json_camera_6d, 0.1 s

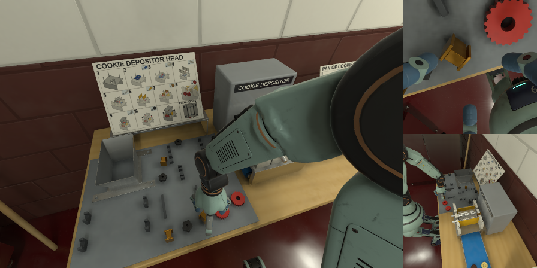R 26 268 560, -2 81 59, 81 35 -46, 76, tips 0 -46 147, 39 23 147, -40 23 146. Base. Camera 1437, 0 -71 -70
{"arm": {"position": [0.026, 0.268, 0.560], "rotation": [0.580, -0.473, 0.664, 0.814, 0.353, -0.461], "gripper": 0.076, "thumb": [0.000, -0.046, 0.147], "index": [0.039, 0.023, 0.147], "middle": [-0.040, 0.023, 0.146]}, "base": [0.000, 0.000, 0.000]}

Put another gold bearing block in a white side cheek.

{"arm": {"position": [0.026, 0.269, 0.562], "rotation": [0.581, -0.470, 0.665, 0.814, 0.356, -0.459], "gripper": 0.076, "thumb": [0.000, -0.046, 0.147], "index": [0.039, 0.023, 0.147], "middle": [-0.040, 0.023, 0.147]}, "base": [0.000, 0.000, 0.000]}
